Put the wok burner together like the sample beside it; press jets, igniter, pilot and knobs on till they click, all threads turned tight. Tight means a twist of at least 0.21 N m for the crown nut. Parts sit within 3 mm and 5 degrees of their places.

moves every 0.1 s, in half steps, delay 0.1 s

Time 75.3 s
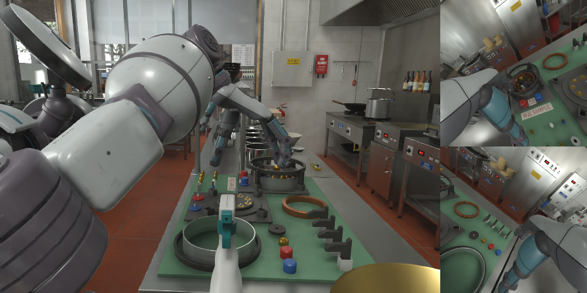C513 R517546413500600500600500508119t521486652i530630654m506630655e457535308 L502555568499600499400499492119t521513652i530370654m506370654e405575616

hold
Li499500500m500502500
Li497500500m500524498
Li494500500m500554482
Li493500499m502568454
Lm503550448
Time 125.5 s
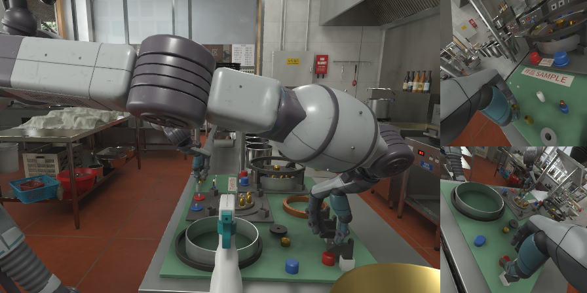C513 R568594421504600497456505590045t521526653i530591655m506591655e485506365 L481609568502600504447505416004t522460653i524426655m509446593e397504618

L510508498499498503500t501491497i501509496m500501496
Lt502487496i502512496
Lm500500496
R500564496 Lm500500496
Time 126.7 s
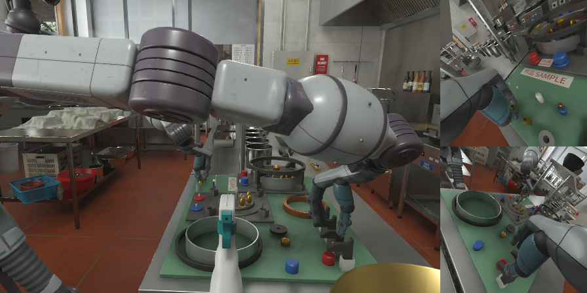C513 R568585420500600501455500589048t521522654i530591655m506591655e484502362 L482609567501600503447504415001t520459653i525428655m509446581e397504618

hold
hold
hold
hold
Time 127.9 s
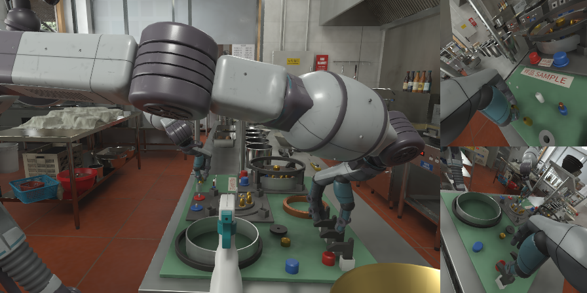C513 R568585420500600501454499589045t521525654i530591655m506591655e484501363 L482610567501600503447504415002t521459653i525429655m509444578e397504618

L502496499
L505476496500502500500
L512454488500506500500e496484502
L531446461500512500500e524476494
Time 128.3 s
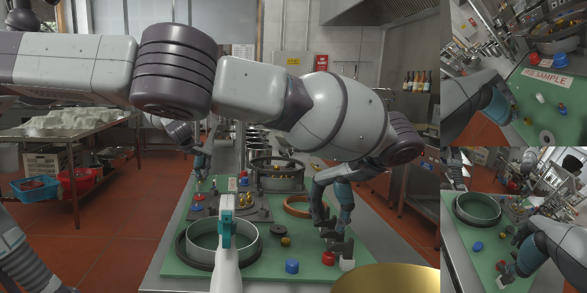C513 R568586421500600501454499589045t521525654i530591655m506591655e484501363 L482608567501600503447503415002t522459653i525428655m509444578e397503618

L551452431498518501500t502492498i500506498
L566470410498524501500t502495499i500503499
L574486402498528501500t501495499m500500501e591494462
R500504500 L573494400499530503500m500501502e595492456
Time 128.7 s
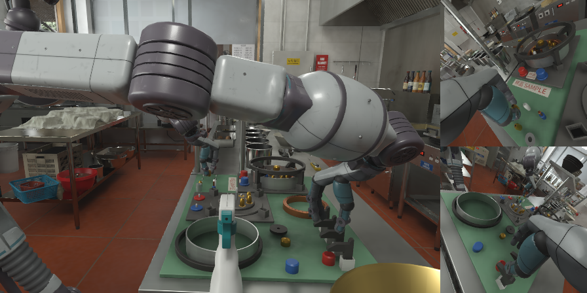C513 R568585420500600501454499589045t521525654i530591655m506591655e484501363 L492597554501600502437503423003t523459653i524427655m509444578e406500615

L573494400499532503500t500494498i501506498e589494454
L572494401496530502500t500493498i501508498m500500501e583496450
L573496400496528502500t500491498i501509498m500499499e581494449
L572496403498526501500t501490497i502510497e577498446
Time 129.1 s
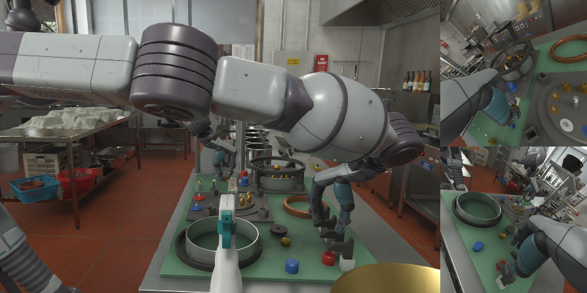C513 R568586420500600501454499589045t521525654i530591655m506591655e484502363 L508596533500600501421501439003t523459653i524427655m509445580e426499605

L565504412498522501500t501489497i502511496e570504445
L547514437497514499500t501488497i502512496e550508458
L526524463497508499500e529512475
L508522488
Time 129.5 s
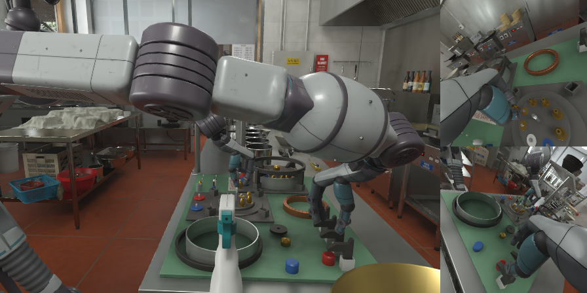C513 R568586420500600501454499589045t521525654i530591655m506591655e484501363 L521597515499600500412499452002t523459653i524428655m509444579e441498593

Lt500491497i501510497
Lt500495498i501506498
L498502501t500496499i501505499
Lm500501501
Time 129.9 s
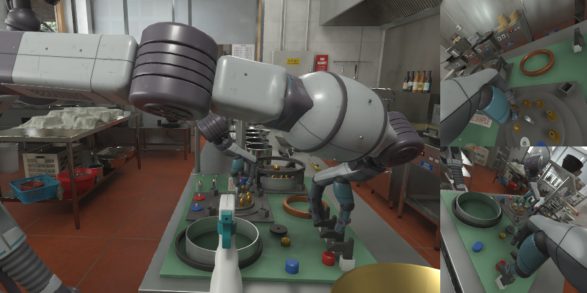C513 R568586421500600501454499589045t521525654i530591655m506591655e484501363 L523599513499600500412499453003t523459653i524427655m509444579e442500592

hold
L498500501
L494498502
L492496501
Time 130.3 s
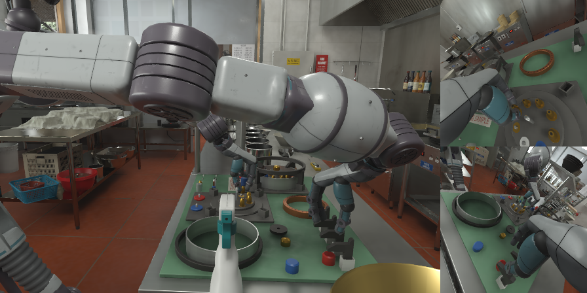C513 R568586420500600501454499589045t521525654i530591655m506591655e484501363 L522599513499600500412499453003t523459653i524427655m509445580e442500592

L494496500
hold
hold
L500502500
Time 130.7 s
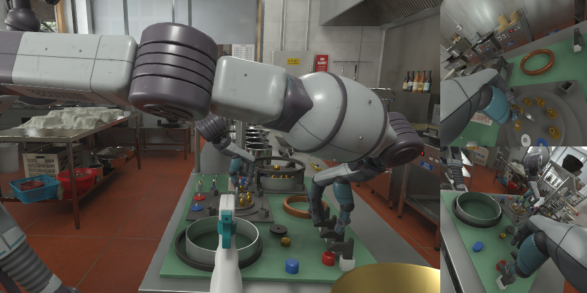C513 R568586420500600501454499589045t521525654i530591655m506591655e484501363 L521599513499600500412499453003t523459653i524427655m509445580e442500593

L500506500503500497500t500492497i501508497m500500501
L498512501504500494500t500489497i501510496
L497516499502500495500i501510496m500500499
L500518500t501488497i502511497
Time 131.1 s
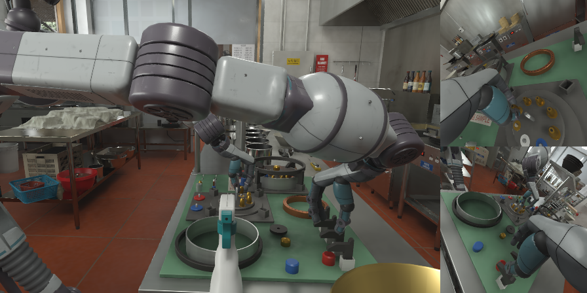C513 R568586420500600501454499589045t521525654i530591655m506591655e484501363 L521600513502600501412502453002t522459653i524428655m509445581e442501592

L500524500m500499498
L500528500e506510493
L501532502t502487496i502512496e506510493
L499536503t502485496i502515495
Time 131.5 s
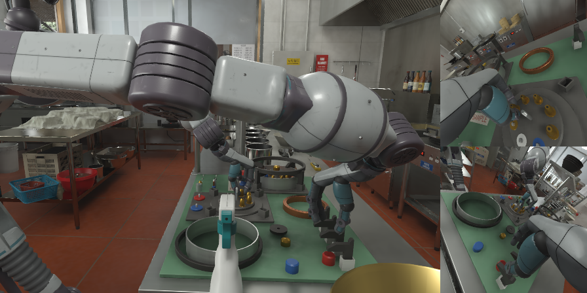C513 R567586420500600501454499589045t521525654i530591655m506591655e484501363 L521604513503600501412503453002t521458653i525428655m509444579e443503591

L498536505t502483495i502518494
L498534505t503481494i503520492
L499522507t503479493i504523491
L499512507t504476492i505525490
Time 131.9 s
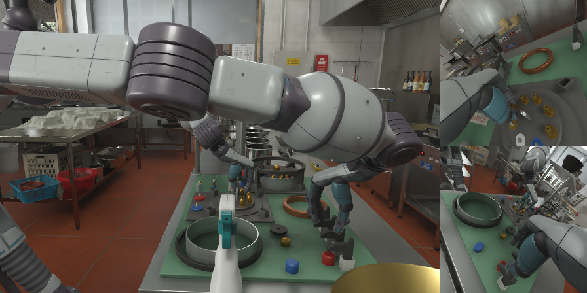C513 R567586420500600501454499589045t521525654i530591655m506591655e484502363 L521604513503600501412503453001t520457652i524428655m509444578e443503591

L498504505
L499498503
L501496502t507477492
hold
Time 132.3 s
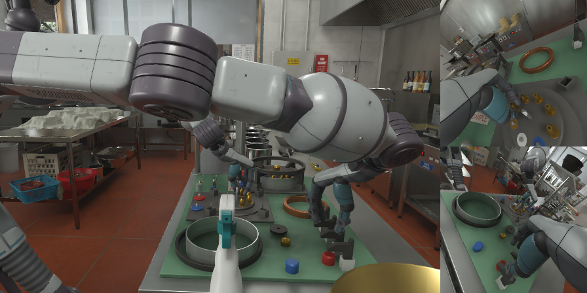C513 R568586421500600501454499589045t521525654i530591655m506591655e484502363 L521603513502600501412502453000t515454651i535434654m509444578e442503592

Lt509480493i493517491
hold
hold
L497500503i502522490
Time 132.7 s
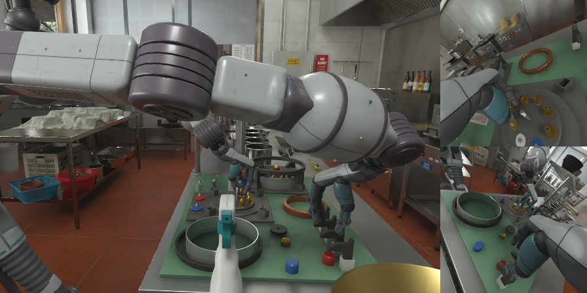C513 R568586420500600501454499589045t521525654i530591655m506591655e484501363 L522603512502600501412503453000t512457652i525431654m509444578e443503591

L494500500
L491498499
L492492497t508478492e502490499
L495484498e501484502
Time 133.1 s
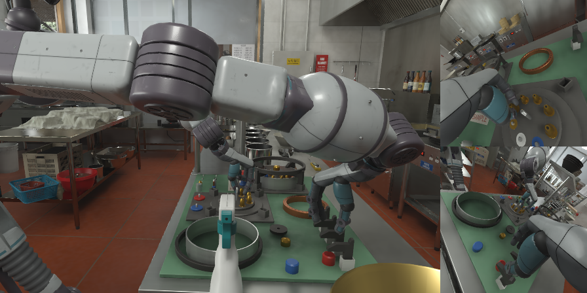C513 R568586421500600501454499589045t521525654i530591655m506591655e484501363 L521603512503600501412503453000t514455652i530431654m509444578e442503592

L495472498
L496470502t509483495i499519492
L500474500t509491498i497512495m500500499
L502486499t512495500i497507498
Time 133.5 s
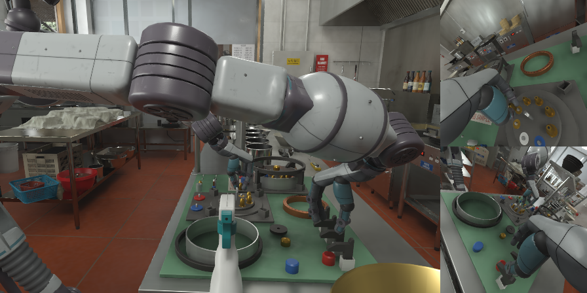C513 R568586420500600501454499589045t521525654i530591655m506591655e484501363 L520597512502600502412503453000t510453650i529432654m509444578e442500592

Li498507497
L500500500t511490498
Lt504489497m500500501
hold
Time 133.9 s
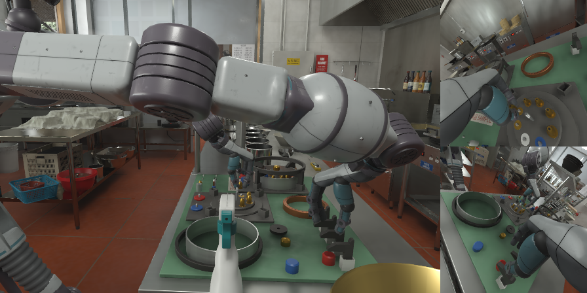C513 R568586420500600501454499589045t521525654i530591655m506591655e484502363 L520596512502600501412503453001t518458653i525429655m509444578e442499592

Lt500489497i502511497
L499498503499500503500t501495499i501506499
L497494508498500505500t501500500i500501500m500500499
L497492508497500503500t502501500i499499499
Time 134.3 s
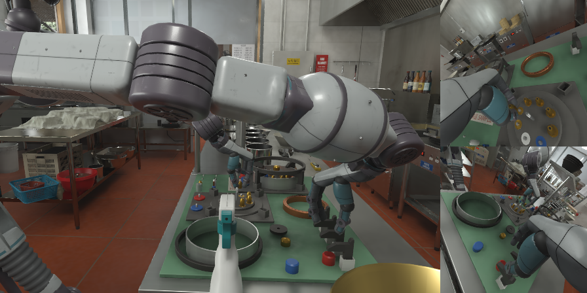C513 R568586420500600501454499589045t521525654i530591655m506591655e484502363 L520596512501600501412501453001t516458652i525429655m509444578e442499593

Lt502501500
Lt501501500i500499500
L498500501t501501500i500499500
Lt501505500i500495500m500500501
